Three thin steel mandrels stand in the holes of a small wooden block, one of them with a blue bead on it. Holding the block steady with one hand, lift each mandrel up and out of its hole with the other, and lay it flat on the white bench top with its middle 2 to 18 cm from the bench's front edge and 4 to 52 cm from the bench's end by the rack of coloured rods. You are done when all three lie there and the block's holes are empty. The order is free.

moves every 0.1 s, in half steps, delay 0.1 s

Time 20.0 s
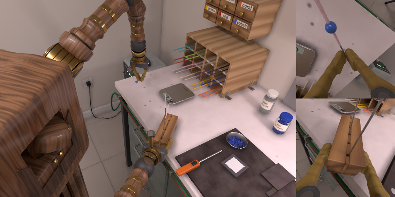C540 R518686403534538586593500463060e465634295 L491676495505599516404501527001e476553456

L463554553542502490500
L473554535536500493500
L484550520528500493500e493560531
L492540512521500495500e519552512
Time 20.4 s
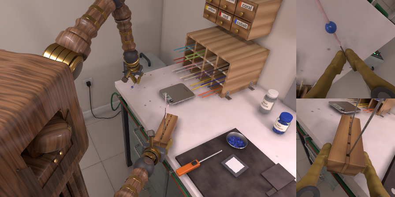C540 R518686403534538586593500463060e465634295 L487686502510593537404499528001e463562469

L495532506514500497500e527542503
L493518505508500497500e527528497
Le521514495
hold
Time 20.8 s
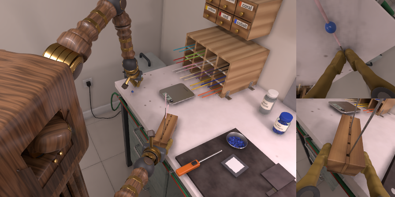C540 R518686403534538586593500463060e465634295 L487691502511590542404499528001e463567470

hold
hold
L493496502500500500516
hold
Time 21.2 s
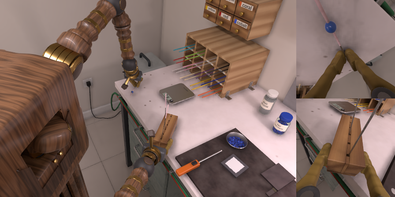C540 R518686403534538586593500463060e465634295 L487691502512590542404499528001e463567471

hold
hold
hold
hold
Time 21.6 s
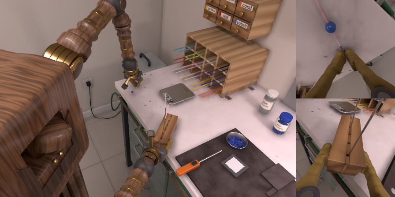C540 R518686403534538586593500463060e465634295 L487691502511590542404499528006e463567471

hold
hold
L493482502494500500500
L494454497482502505500e553456454
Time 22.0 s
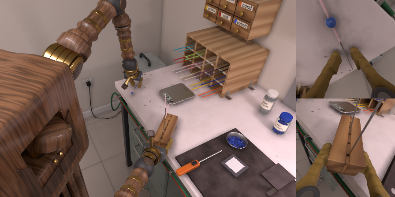C540 R518686403534538586593500463060e465634295 L487691502511590542404499528022e463567471

L503436481471502508500
L518434457462502512500
L532448429458502513500
L539462413455502516500
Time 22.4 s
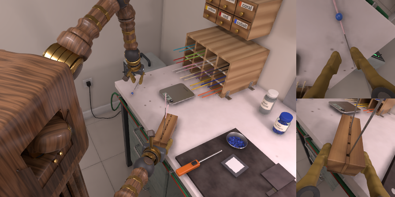C540 R518686403534538586593500463060e465634295 L490681496506597523404499529022e472556461

L543470401455502516500
L544474399455502516500
L545472398454502515500
L544472399454502515500
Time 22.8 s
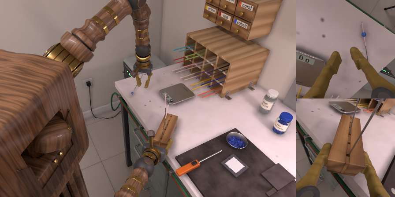C540 R518686403534538586593500463060e465634295 L498676479497600497405498531022e485554448

L545472400454502515500
L545472400455502516500
L545472400455502516500
L545470400455502513500
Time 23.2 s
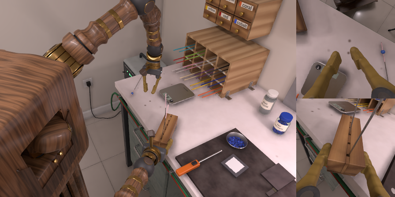C540 R518686403534538586593500463060e465634295 L506672461487595471405497532022e491556441

L545470400455502513500
L545470400455502513500
L547470399454502515500
L548470400454502515500
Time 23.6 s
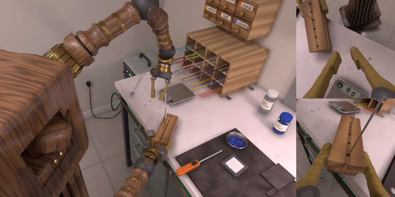C540 R518686403534538586593500463060e465634295 L515667444479583448406498534022e494560440

L545470400454502515500
L540470401455502513500e535564483
L528472401457500512500e533562482
L510478403459500512500
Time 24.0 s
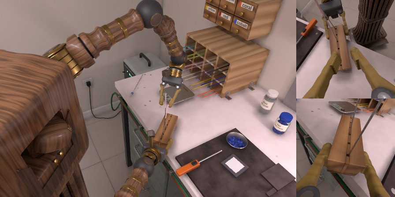C540 R518686403534538586593500463060e465634295 L523662426471564428407499536022e498567438

L495484414465500511500
L484490428472500510500
L484494453482500505500
L488496475490500502500
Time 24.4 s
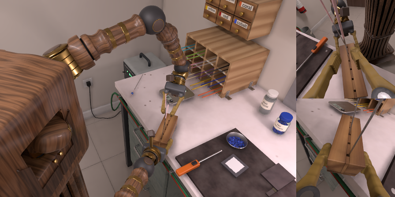C540 R518686403534538586593500463060e465634295 L522661413468548418407499537022e499570438

hold
hold
hold
hold
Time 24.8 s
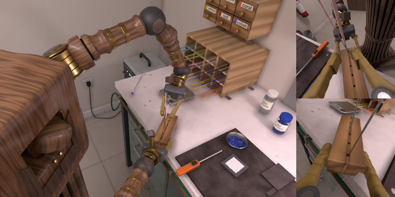C540 R518686403534538586593500463060e465634295 L521661412468546418407500537022e499571438

hold
hold
hold
L496496502
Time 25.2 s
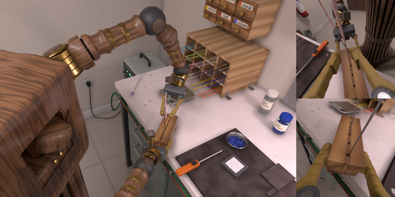C540 R518686403534538586593500463060e465634295 L521661412468546418407500537022e499571438

hold
hold
L494498500
hold
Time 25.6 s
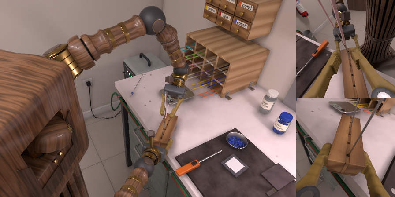C540 R518686403534538586593500463060e465634295 L521660412468547418407500537022e499571438

L496498502500500500478
hold
hold
hold
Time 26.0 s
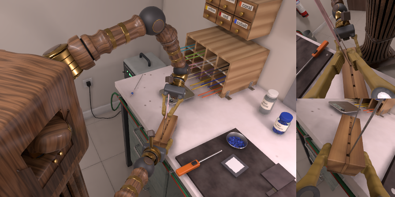C540 R518686403534538586593500463060e465634295 L521660412467546418407500537001e499571438

hold
hold
L494480500
L494450500
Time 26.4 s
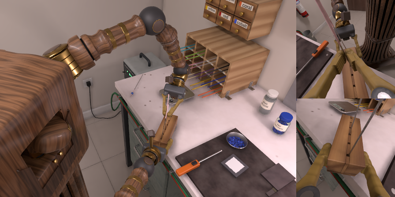C540 R518686403534538586593500463060e465634295 L521660412468546418407500537001e499570438

L494424500
L497414500
L497430500
L497456500
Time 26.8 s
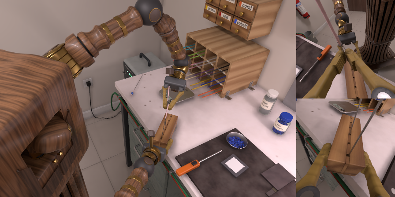C540 R518686403534538586593500463060e465634295 L521647412468547418407500536001e495560438

hold
hold
L496498502
hold
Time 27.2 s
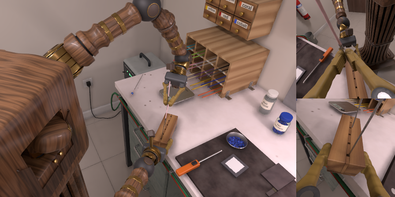C540 R518686403534538586593500463060e465634295 L521645412467546418407500537001e494558438

L491498516508500497500
L482496540521498492500
L470496565533498487500
L465496579540498486500
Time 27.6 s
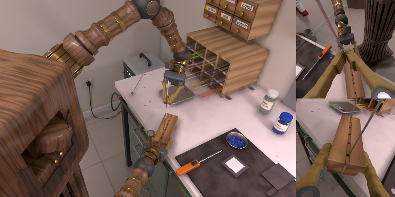C540 R518686403534538586593500463060e465634295 L519645417470555422407500536001e492554437

L463498585543500485500e494462468
L465500588545500487500
L465504588545498487500
L465508588545498487500
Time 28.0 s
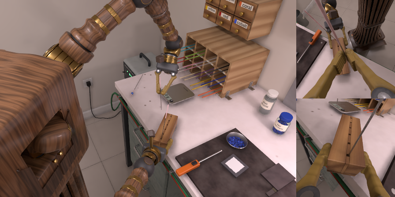C540 R518686403534538586593500463060e465634295 L514645432477575438406499535001e488545434

L465514588545498487500
L465518588545498487500
L465522588546500485500
L464526589546500485500
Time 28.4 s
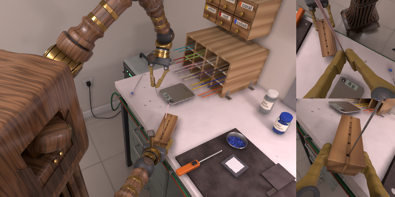C540 R518686403534538586593500463060e465634295 L509649447484590460406498533001e484540432

L464534589546498485500
L464542589545498487500
L465550588543498485500
L465558588543498485500
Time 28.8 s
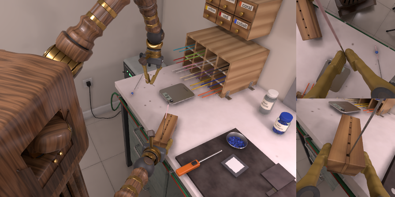C540 R518686403534538586593500463060e465634295 L503656462493599485405498532001e483539433

L464564589545498484500
L464570589546498485500
L464574589546498485500
L466576591545496484500
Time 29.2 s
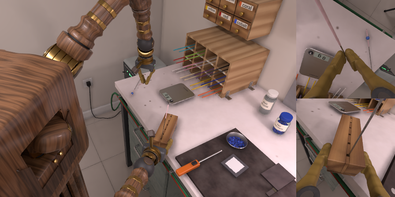C540 R518686403534538586593500463060e465634295 L498668477501599511405498530001e481544443

L468578582543496485500
L473578568540498486500
L481572548535498489500
L487562529528498490500
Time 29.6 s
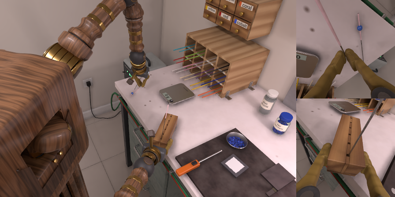C540 R518686403534538586593500463060e465634295 L494682489509594534404499529001e476556458

L491548516521498492500
L492538509514500494500
L493524505510500495500
hold
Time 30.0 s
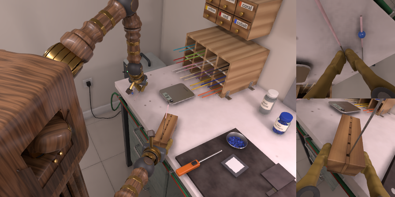C540 R518686403534538586593500463060e465634295 L493690490512590543404499528001e475566463

L496500504
hold
L494496503
hold
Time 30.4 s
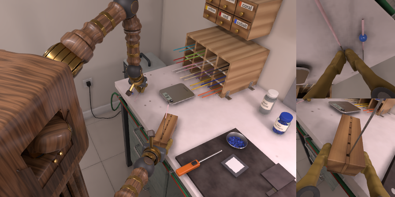C540 R518686403534538586593500463060e465634295 L493691491512589544404499528001e475567463

L494496503500500500516
hold
hold
hold
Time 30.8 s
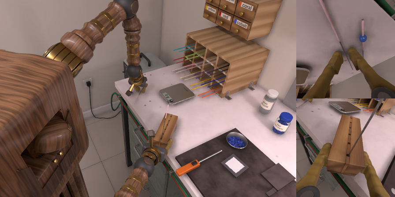C540 R518686403534538586593500463060e465634295 L493691490512589544404499528022e475566463

hold
hold
L494482503493500502500
L496454499482500505500
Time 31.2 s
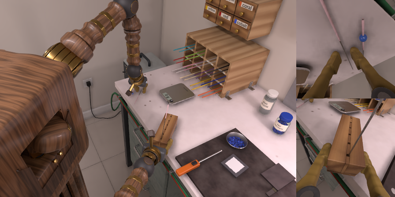C540 R518686403534538586593500463060e465634295 L493691490512590543404499528022e475566463

L502434483471502508500
L510432457462502512500
L520446431457502515500
L526460413455502516500
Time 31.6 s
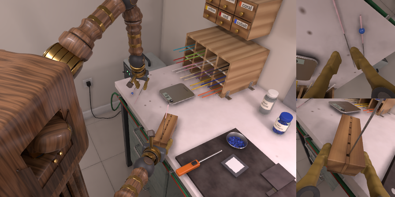C540 R518686403534538586593500463060e465634295 L495682486508596527404500529022e476557458

L531468401455502516500
L531472398455502516500
L531474398455502516500
L532474397455502516500e562514427
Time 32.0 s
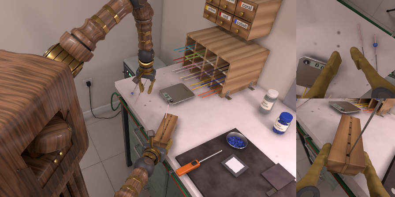C540 R518686403534538586593500463060e465634295 L501676467497600498405498531022e486551443

L532474397455502516500e554518438
L532472397454502515500e546522450
L532472397454502515500
L533472400454502515500
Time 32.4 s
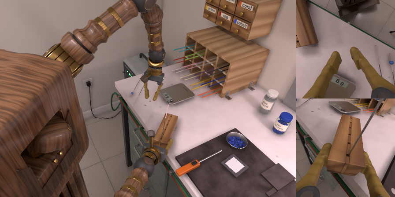C540 R518686403534538586593500463060e465634295 L508672448488595472406498533022e491551436

L533472400454502515500
L533472400454502515500
L533470400454500515500
L533470400454500515500
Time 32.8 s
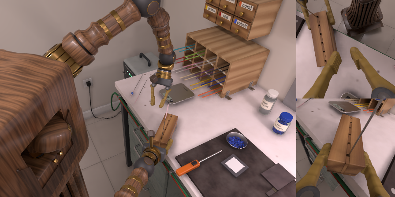C540 R518686403534538586593500463060e465634295 L513668433480585451406498534022e494554435

L533470400455500513500
L530470397455502513500
L520474399455502513500
L506478402458502513500
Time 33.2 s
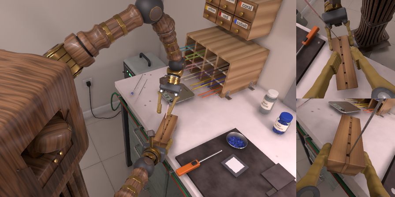C540 R518686403534538586593500463060e465634295 L520662413472564428407499536022e497561435

L491484415465500511500
L483490430473500508500
L482494451482500505500
L486496474
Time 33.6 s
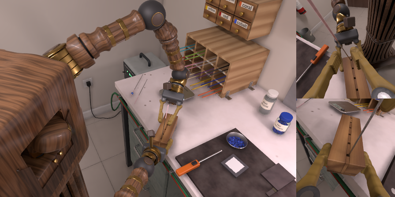C540 R518686403534538586593500463060e465634295 L518661400468548419407499537022e499566436

hold
hold
hold
L497498503500500500478
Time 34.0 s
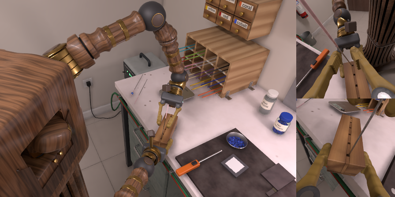C540 R518686403534538586593500463060e465634295 L517660398467547418407500537022e499566436

hold
hold
hold
hold
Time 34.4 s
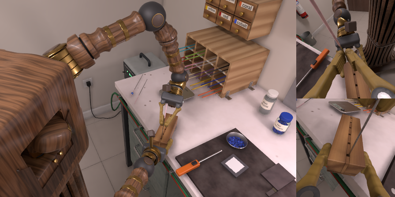C540 R518686403534538586593500463060e465634295 L518660398467547418407500537001e499566436

hold
L496494502
L496468502e508494480
L497438500e499470477
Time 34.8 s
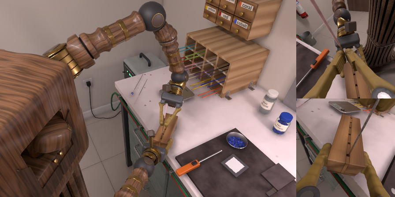C540 R518686403534538586593500463060e465634295 L517659399467547418407500537001e499565436

L497416500e491454478
L496418499e489456479
L494442500e498478482
L496470502
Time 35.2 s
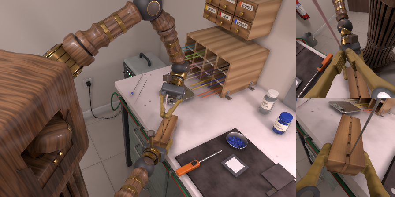C540 R518686403534538586593500463060e465634295 L518646398468547418407500537001e494554434

hold
hold
hold
L489490530508498497500
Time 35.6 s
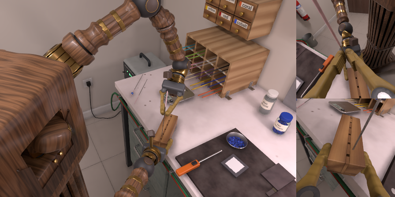C540 R518686403534538586593500463060e465634295 L518645398467547418407500537001e494554434

L481484562517498494500
L473480595529498489500
L469486610538500488500
L468498615543500485500
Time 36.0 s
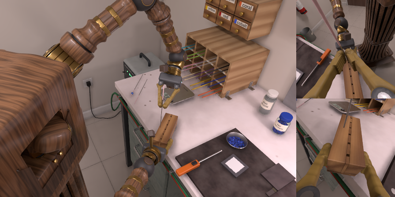C540 R518686403534538586593500463060e465634295 L514643411471559424406500535001e488547435

L469510613546500485500
L471522606546498485500
L473532600546498485500
L476538594546498485500
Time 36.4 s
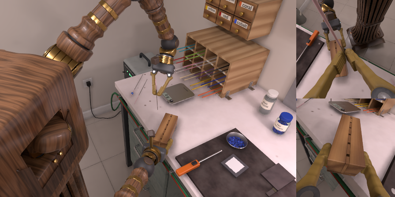C540 R518686403534538586593500463060e465634295 L510646430478579442406499534001e484541434

L478544592546500485500
L478546586546498485500
L478550583546498485500
L478552580546498485500
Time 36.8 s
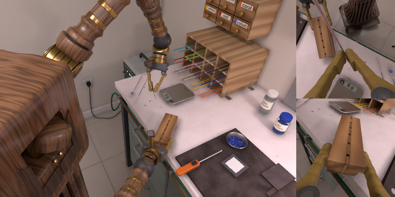C540 R518686403534538586593500463060e465634295 L507654444486593465405498532001e484540433

L479554579546498485500
L481556580546498485500
L482556579546498485500
L479556579546498485500
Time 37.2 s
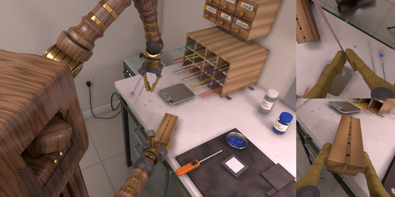C540 R518686403534538586593500463060e465634295 L504665458495599491405498531001e485542435

L481554577547498484500
L479554579547498484500
L481554577545498484500
L482560570543498485500
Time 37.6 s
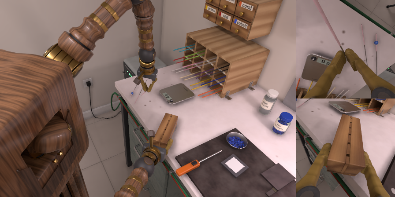C540 R518686403534538586593500463060e465634295 L501675471504598518405498530001e484548443

L484566556540498486500
L488564540535498489500
L491556524528498490500e536576511
L493544513520498494500e535564500
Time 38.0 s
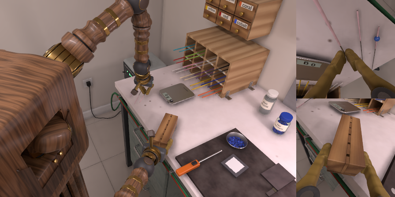C540 R518686403534538586593500463060e465634295 L500686478510592538404499528001e486560451

L495532506513500495500e531550493
L495518506507500495500e530530482
Le529520478
hold
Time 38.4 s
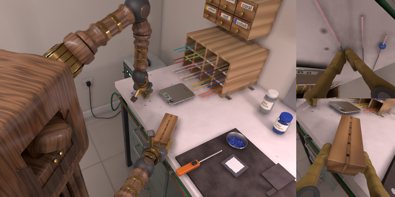C540 R518686403534538586593500463060e465634295 L500691479513589543404500528001e486566454

hold
hold
hold
hold
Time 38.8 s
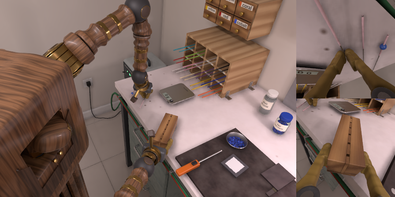C540 R518686403534538586593500463060e465634295 L500691479513589543404500528001e486566454

hold
hold
L495494506
hold
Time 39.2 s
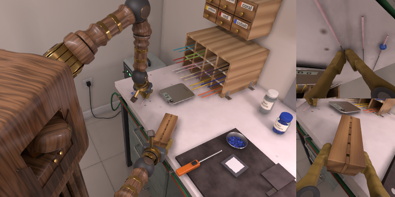C540 R518686403534538586593500463060e465634295 L500691479513589543404500528001e486566454

hold
hold
R496496499501500499525 L494496503501500501516
hold
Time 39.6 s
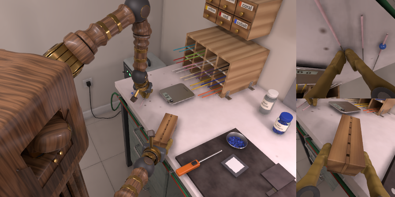C540 R518686403534538586593500463061e465634295 L500691479513589543404500528001e486566454

hold
R496498499500500500500 L496496504
R496498502
hold
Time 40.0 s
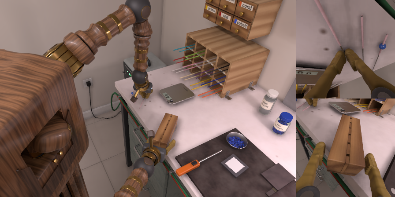C540 R518686403534537586593500463085e465634295 L500691479512589543404499528013e487566453

hold
R496498499
R496496496 L494492503499500499500
R488484481 L496470502489500503500
